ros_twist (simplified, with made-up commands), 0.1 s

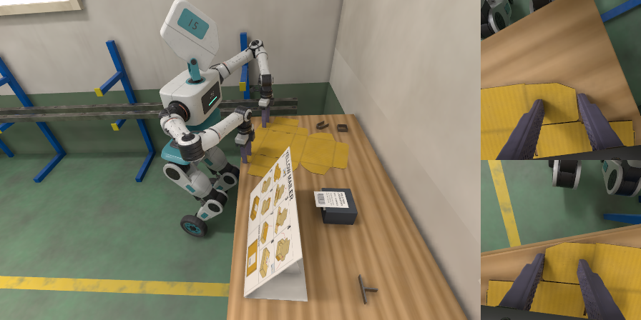R 375 -149 14, 0 6 -100, 3 100 5, 50. L 381 179 14, 0 -5 -100, 2 100 -5, 51. Base. Camera 722 -1038 820, -30 70 -65, 94 34 -7

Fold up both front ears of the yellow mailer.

right_twist: {linear: {x: -0.001, y: 0.008, z: 0.010}, angular: {x: 0.00, y: 0.00, z: 0.00}}
right_gripper: {position: 0.050}
left_twist: {linear: {x: -0.001, y: -0.011, z: 0.020}, angular: {x: 0.00, y: 0.00, z: 0.00}}
left_gripper: {position: 0.051}
cmd_vel: {linear: {x: 0.000, y: 0.000}, angular: {z: 0.00}}
